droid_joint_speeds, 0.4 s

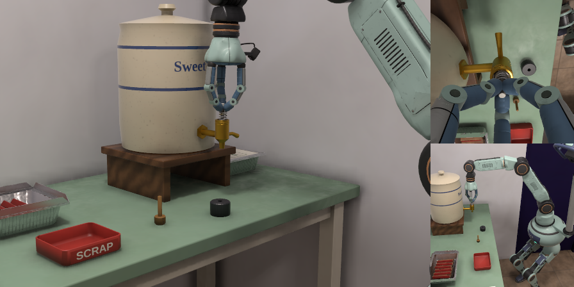R joints 33 21 68 8 82 -154, 466 -267 1041, 2 4 -100, -52 86 2, 2, tips 0 -8 146, 7 4 146, -9 5 146. Torso joints 156. Base. Camera 20 963 1202, 35 -92 -19, -94 -35 0

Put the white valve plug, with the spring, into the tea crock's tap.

[0.00, 0.01, 0.05, 0.00, -0.06, 0.00, 0.87, 0.000, 0.000, 0.000, 0.000, 0.000, 0.000, 0.000, 0.000, 0.000, 0.000, 0.000, 0.000, 0.000]
